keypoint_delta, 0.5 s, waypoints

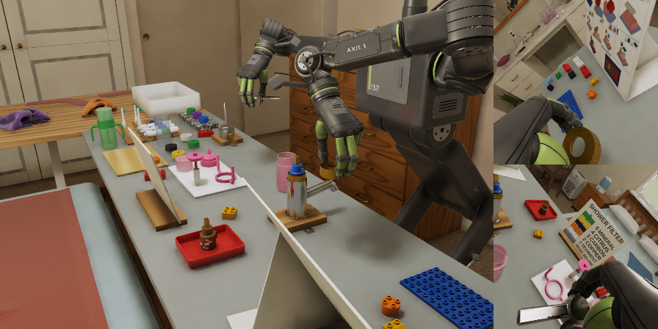R 13 324 1318, -1 100 0, -66 -1 -75, 30, tips 15 24 124, 23 69 125, 6 68 126, -10 43 56, -22 42 50. L 165 351 850, 0 100 -1, -41 1 91, 46, tips 15 -16 124, 24 -77 125, 7 -77 125, -10 -41 57, -22 -41 52. Base. Camera 546, -1 37 93, 100 4 0

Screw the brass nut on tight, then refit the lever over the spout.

R500500501490499488510499510t502527491i498487496m500487495r500500500l501499501 L446492605499500480506500517t503468492i498517496m500516495r500499499l500499499 B500500500
